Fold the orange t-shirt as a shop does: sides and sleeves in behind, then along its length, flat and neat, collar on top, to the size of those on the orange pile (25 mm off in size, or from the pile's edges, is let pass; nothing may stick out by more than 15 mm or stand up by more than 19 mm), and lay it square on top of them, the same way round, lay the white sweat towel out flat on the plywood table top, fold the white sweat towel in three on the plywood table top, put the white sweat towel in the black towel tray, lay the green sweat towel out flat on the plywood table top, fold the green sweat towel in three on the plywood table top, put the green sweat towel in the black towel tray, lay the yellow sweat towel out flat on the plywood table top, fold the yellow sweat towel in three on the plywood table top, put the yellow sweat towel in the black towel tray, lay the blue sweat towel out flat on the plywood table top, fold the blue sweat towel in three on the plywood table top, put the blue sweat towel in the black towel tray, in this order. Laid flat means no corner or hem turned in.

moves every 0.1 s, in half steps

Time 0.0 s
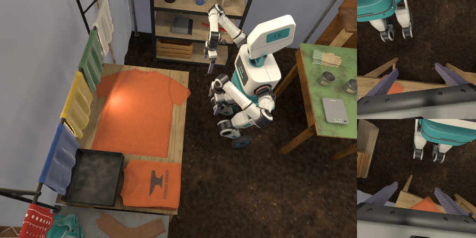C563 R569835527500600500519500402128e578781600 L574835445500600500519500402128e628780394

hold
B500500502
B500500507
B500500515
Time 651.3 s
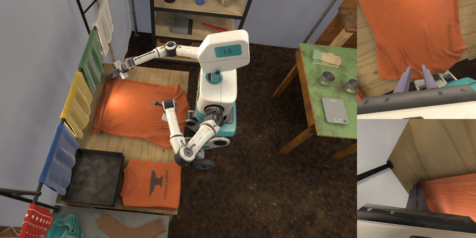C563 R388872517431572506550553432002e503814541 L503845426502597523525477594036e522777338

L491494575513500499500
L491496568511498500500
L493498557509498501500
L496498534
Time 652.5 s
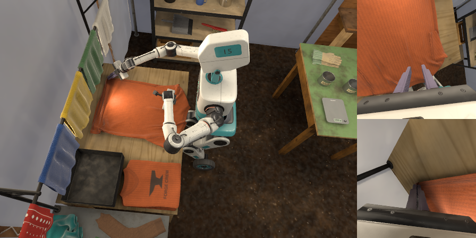C563 R388872517431572506550553432002e503814541 L503848452503593536522464591036e509774353

L515522565514496497500e473500539
L516522567514496498500
L516522567514496498500
L515520563514496497500
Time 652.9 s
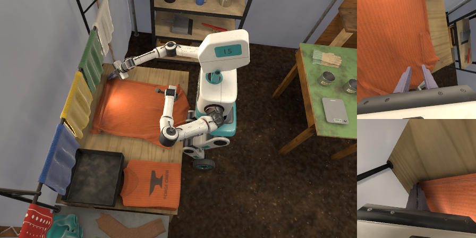C563 R388873517431572506550553432002e503814541 L507852466504589546519455587036e502775362

L514518557512496497500
L513516549510498498500
L509514539510498498500
L503508523
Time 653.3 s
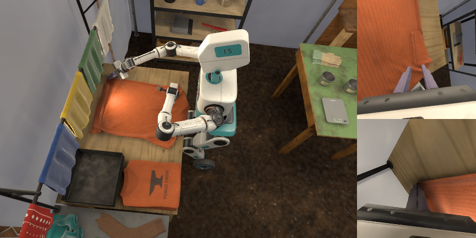C563 R388873517431572506550553432002e503814541 L509856477505585552516448584036e498777370

L501502508
hold
hold
L500502500500506504500
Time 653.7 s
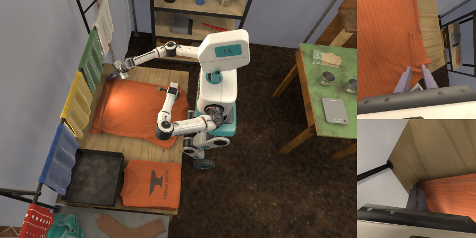C563 R388873517431572506550553432002e503814541 L510856478505585553516447583036e497778371

L501502502499514509500
L501504504500518511500e499496509
L502504506500520511497
L502504506498522512500
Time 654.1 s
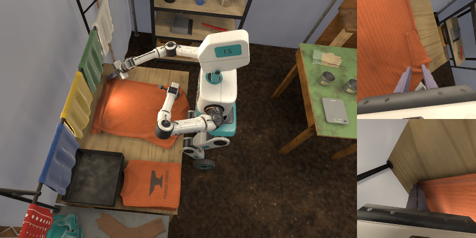C563 R388873517431572506550553432002e503814541 L510857479505585552530449581036e497777372

L504504505499524513500
L504506505499526513500
L504506505500528515500
L503506507500528515500
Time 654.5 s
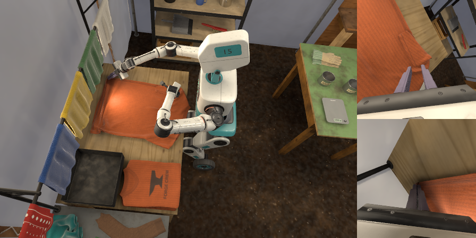C563 R388872517431572506550553432002e503814542 L511858480506586551550454573033e496778375

L503506507498528516500
L503506507499530518500
L505506507499532518500
L503506507499532518500e496496517
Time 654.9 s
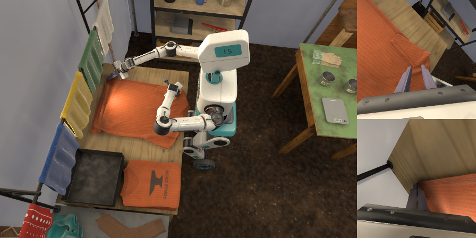C563 R388873517431572506550553432002e503814541 L512860482506587548571462560033e495778378

L503506507499532518500e497494519
L503506507499532518500e496496517
L503506507499530518500e497498519
L503506507500530515500e498500516
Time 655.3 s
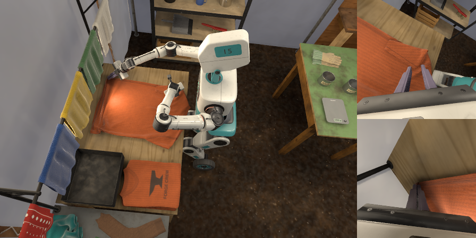C563 R388873517431572506550553432002e503814541 L512861483505589546587474541033e494777383

L503506507500530515500
L505504507500530515500
L505504507500528515500
L502506506500526515500
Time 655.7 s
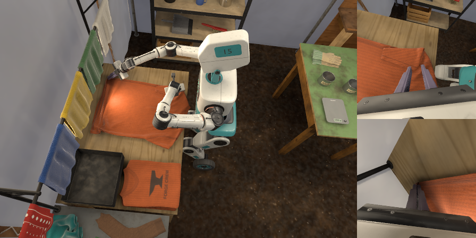C563 R388873517431572506550553432002e503814541 L513862485505590544597485520033e493777386

L502506506499524513500
L502504506499522513500
L502504506498520512500
L501504504500518511500
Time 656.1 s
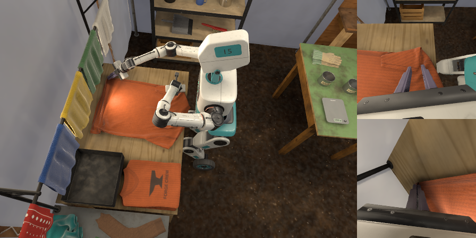C563 R388872517431572506550553432002e503814541 L514863486503590543600495503033e493777389

L501502504499516509500
L503502501
hold
L500500500500500500500
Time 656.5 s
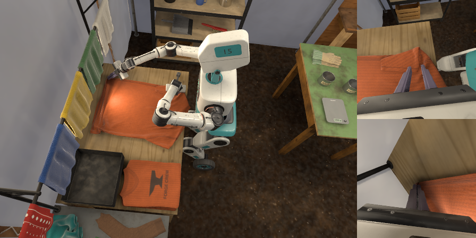C563 R388873517431572506550553432002e503814541 L514864486503591542600499496033e493777390

hold
hold
L501508502
L500516506
L501522508
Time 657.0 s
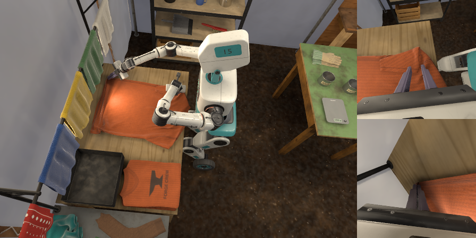C563 R388873517431572506550553432002e503814541 L514866487503591542600499496033e492778391

L501526508500502500500
L499528509
L500526511
L501524508e497508514
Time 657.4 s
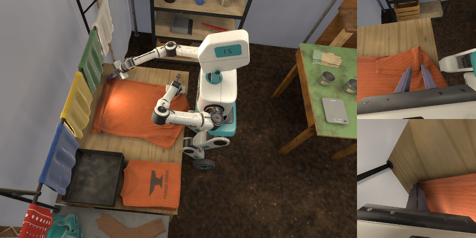C563 R388873517431572506550553432002e503814541 L514871489503591542600499495033e491782394

L502520506e497504510
L500510504
L501504502500500500497
L500500500
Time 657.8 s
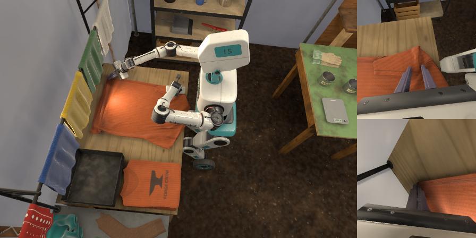C563 R388872517431572506550553432002e503814541 L514874490503591542600499495033e491782396

hold
L500500500500500500509
L500500500
hold
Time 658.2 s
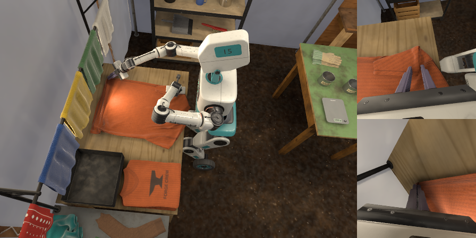C563 R388873517431572506550553432002e503814541 L514873490503591542600499495030e491782396

hold
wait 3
L500500500500500500493
hold
hold
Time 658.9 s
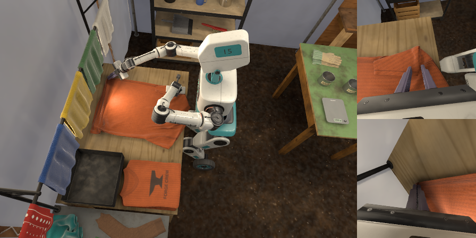C563 R388873517431572506550553432002e503814541 L514873490503591542600499495031e491782396

L502500499500500500504
hold
L500500500
L498500501500500500494
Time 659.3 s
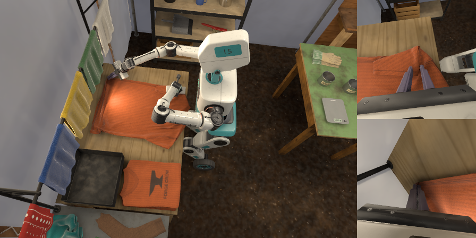C563 R388873517431572506550553432002e503814541 L514873490503591542600499495026e491782396

L500500500
hold
hold
hold
hold
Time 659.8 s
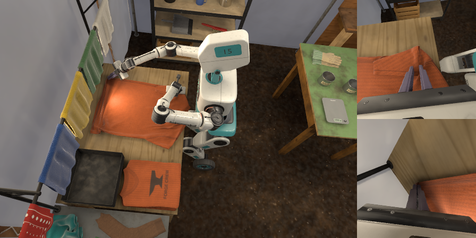C563 R388873517431572506550553432002e503814541 L514873490503591542600499495019e491782396

L500500500500500500493
L503500501
hold
hold
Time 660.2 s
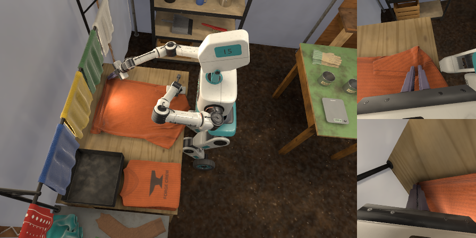C563 R388873517431572506550553432002e503814541 L515873490503591542600499495012e491782396

hold
L500500500500500500496
hold
L502500499
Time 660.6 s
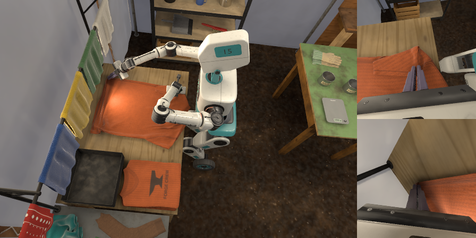C563 R388873517431572506550553432002e503814541 L515873490503591542600499495006e491782396

hold
L500500500500500500495
L500500500
hold
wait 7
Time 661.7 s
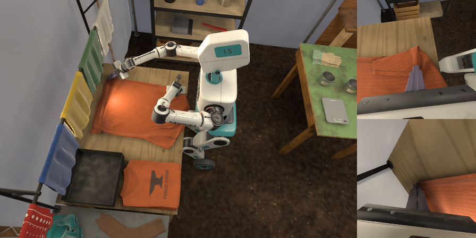C563 R388873517431572506550553432002e503814541 L515873490503591542600499495000e491782396

L499494496494500500514
L498486494487500501529
L497488497481498501500
L496498500477498501536
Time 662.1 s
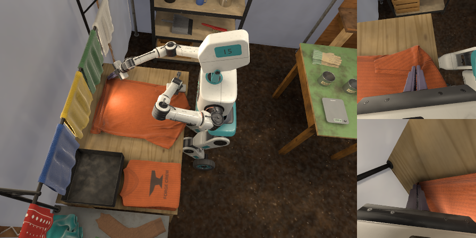C563 R388872517431572506550553432002e503814541 L514871489502595532600499496015e492779400

L496508501477500501500
L498512501481500501500
L500514500490500502500
L500516500496500501500
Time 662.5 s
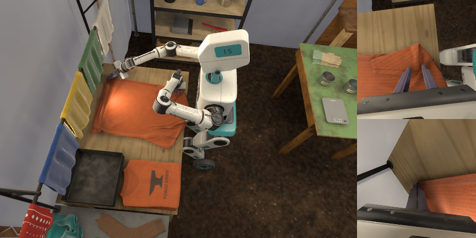C563 R388873517431572506550553432002e503814541 L514874489502598521600499496036e493778409

hold
hold
hold
L496502500500500500493
L494502500500500500490
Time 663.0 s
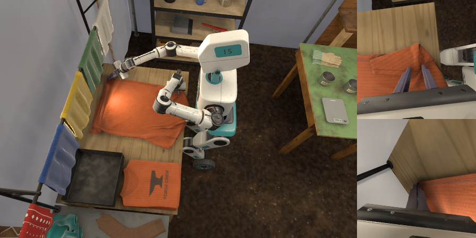C563 R388872517431572506550553432002e503814541 L514875489501598521600499496036e493779409

L494502500500500500490
L494502500500500500490
L494502500499500498490
L494502500499500498490
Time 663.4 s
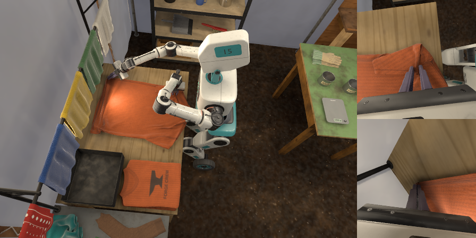C563 R388873517431572506550553432002e503814541 L512875489502598521600499496018e493779409

L494502500500500500493
L494502500500500500492
L494502500
L492502501500500500495
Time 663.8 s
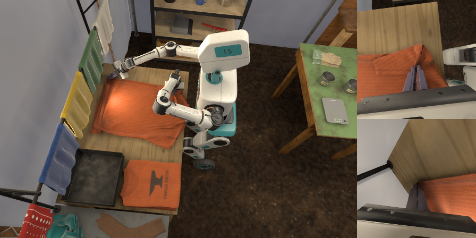C563 R388872517431572506550553432002e503814541 L511875489502598520600499496006e492780409

L492502501
L494502500
hold
hold
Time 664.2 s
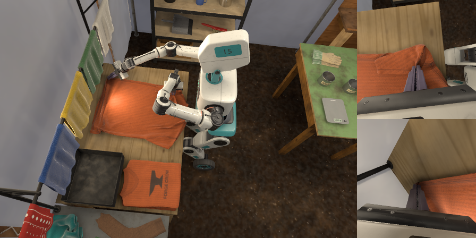C563 R388872517431572506550553432002e503814541 L510875490502598521600499496003e492780408

hold
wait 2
L497492499
L497478499
L497468499
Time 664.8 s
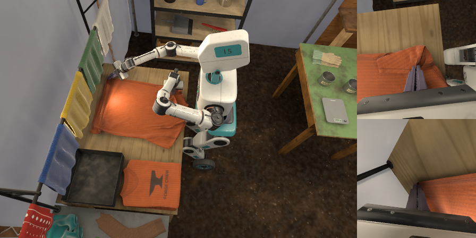C563 R388873517431572506550553432002e503814541 L510872489502598521600499496003e492779407

L497462499
L497460499e507474491
L497462499
L499466498
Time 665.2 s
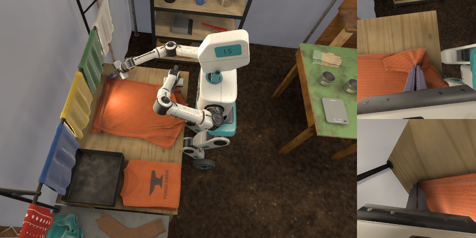C563 R388872517431572506550553432002e503814541 L509863489502598521600499496003e494774405

L499472498
L499484498501500502500
hold
hold
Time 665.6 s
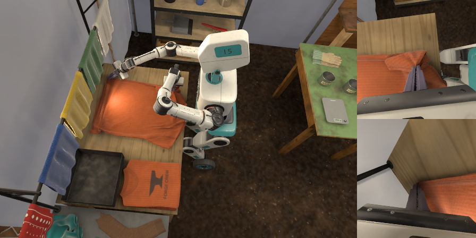C563 R388873517431572506550553432002e503814541 L509861489501598521600500496003e494772404

hold
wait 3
L501508502
L501518502
L501526502
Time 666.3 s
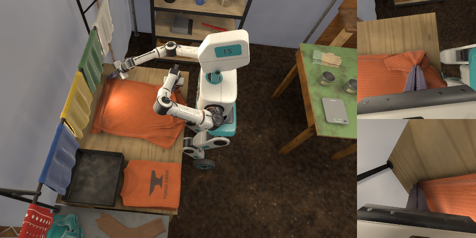C563 R388873517431572506550553432002e503814541 L509862489501598521600500496003e494773405

L501528502
L501530502
L501532502
L503532501
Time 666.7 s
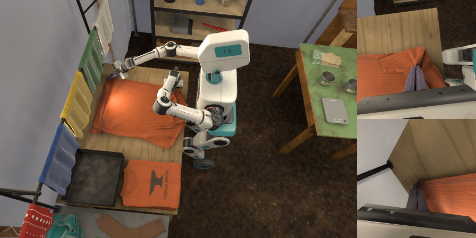C563 R388873517431572506550553432002e503814541 L509869489501598521600500496003e493777407

L503528501500500500500
L501524502
L501520502
L500512500
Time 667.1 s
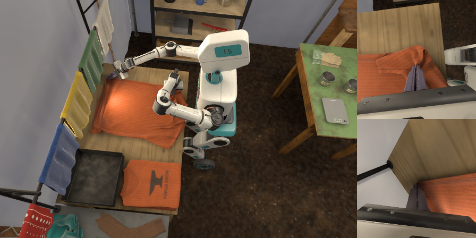C563 R388873517431572506550553432002e503814541 L510874490501598521600499496003e492779408

hold
hold
L504502499499500498510
L508502499499500498511
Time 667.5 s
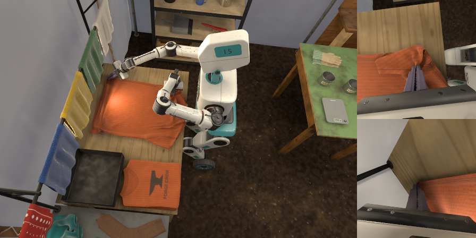C563 R388873517431572506550553432002e503814541 L510875490502598521600499496003e492780408

L508502499
L511502500500500500518
L511502500
L508502499500500500507
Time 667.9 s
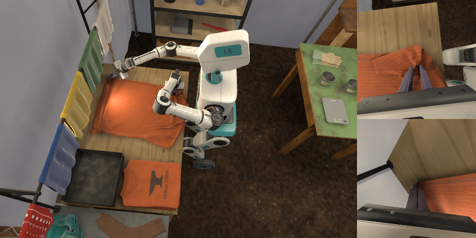C563 R388873517431572506550553432002e503814541 L512875490502598521600499496021e493779409

L508502499
L508502499500500500507
L508502499
L508502499500500500507
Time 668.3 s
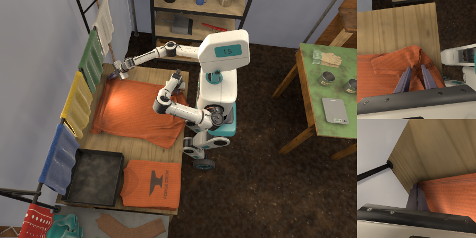C563 R388873517431572506550553432002e503814541 L513875490501598521600499496035e493779409

L510502498
L508502499
hold
hold
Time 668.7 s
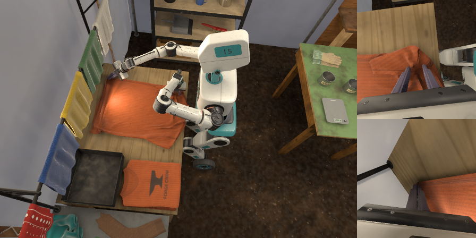C563 R388873517431572506550553432002e503814541 L515875489501598521600500496042e493779410

L502502499
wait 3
L501492497499500498497
L500482494
L497472493
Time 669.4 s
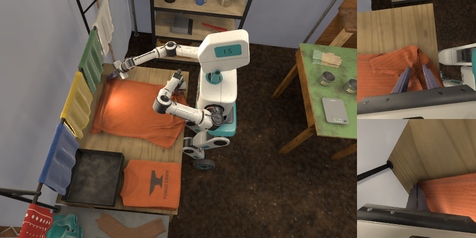C563 R388873517431572506550553432002e503814541 L515873489502598521600499496042e493778409

L495466493500500500495
L495466493
L495468493
L497472493
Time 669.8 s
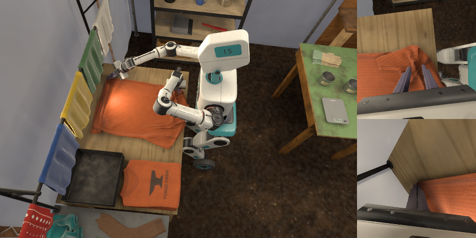C563 R388873517431572506550553432002e503814541 L514866487502598521600499496037e494775405

L498476494e504484490
Le504488494
L498496501
L500500500
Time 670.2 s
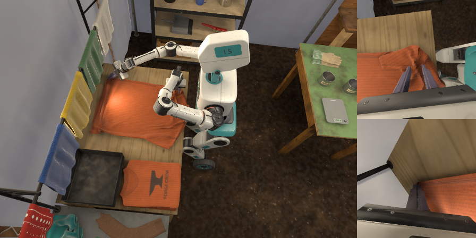C563 R388873517431572506550553432002e503814542 L514863486502598521600499496037e494772404

hold
L500500500500500500497
L499502503496500500500
L500506506487500501500
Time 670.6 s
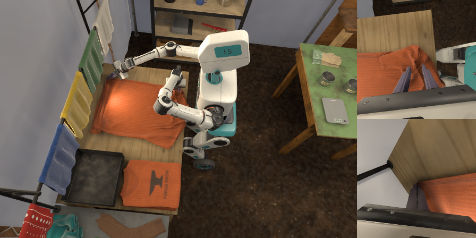C563 R388872517431572506550553432002e503814542 L513863487502598518600499496037e494772405

L500508511479500502500
L500508515475502502494
L500510515473502502500
L502510514474500504500
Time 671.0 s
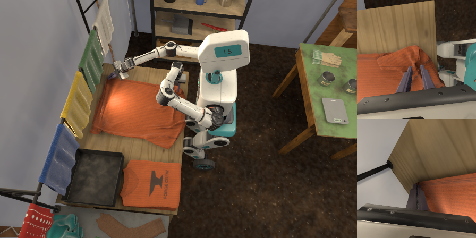C563 R388873517431572506550553432002e503814541 L514865490501600499600499495028e497773419

L502506510482500503500e512516551
L500502504492500501500e493534516
L498502501e482550499
Le481552490
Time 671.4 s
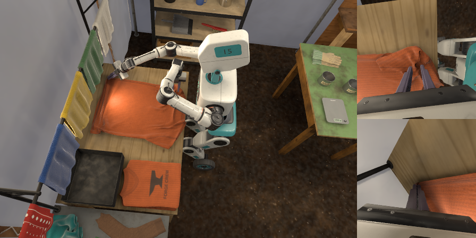C563 R388872517431572506550553432002e503814541 L514865491500600493600500496028e497780425

L501500502500500500500e487552499
L500502504492500501500e499542518
L499504507486500502500e511524537
L501504508
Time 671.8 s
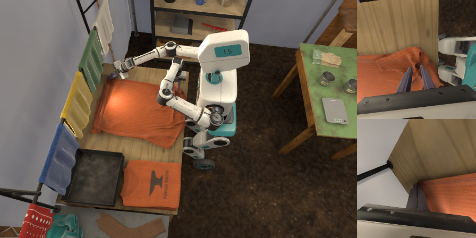C563 R388873517431572506550553432002e503814541 L514866492500599486600500496028e496788428

hold
hold
hold
L500500500
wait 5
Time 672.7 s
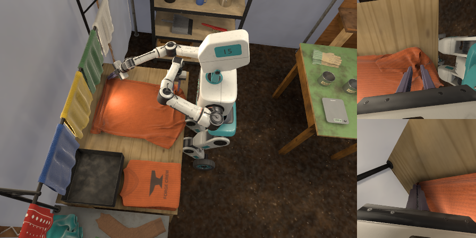C563 R388873517431572506550553432002e503814541 L514866492499599486600500496028e496788429

L500508500
L499516503
L499524503
L499526503499500503500
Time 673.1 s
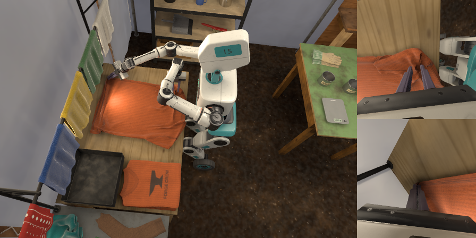C563 R388873517431572506550553432002e503814541 L513870492499599486600500496028e496790430

L499522503
L500518504
L499512503
hold
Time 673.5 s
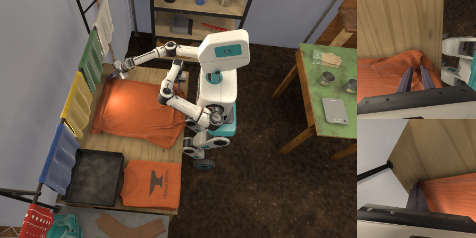C563 R388873517431572506550553432002e503814541 L513873493498599486600501496028e497792431

hold
hold
L500498500500500500495
hold
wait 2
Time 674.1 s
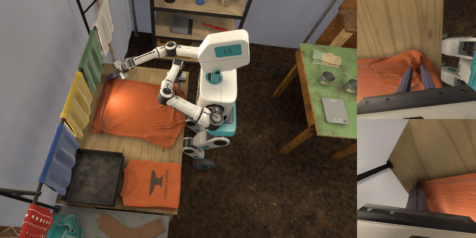C563 R388873517431572506550553432002e503814541 L513873493498599486600501496028e497792431

hold
hold
L499500498500500500496
L497500499
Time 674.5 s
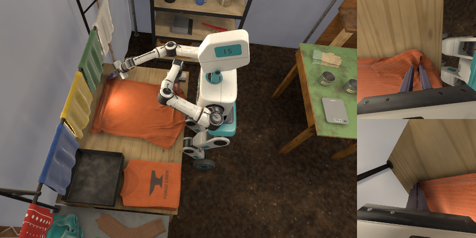C563 R388873517431572506550553432002e503814541 L513873493498599486600501496019e497792431

hold
hold
L500502500500500500495
hold
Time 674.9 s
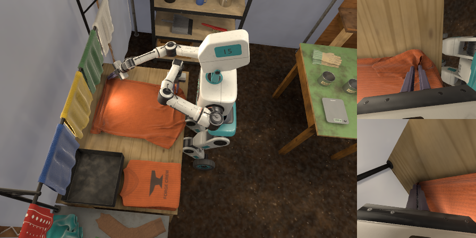C563 R388873517431572506550553432002e503814541 L513873493498599486600501496014e497792431

L500500500
hold
L500500500500500500496
hold
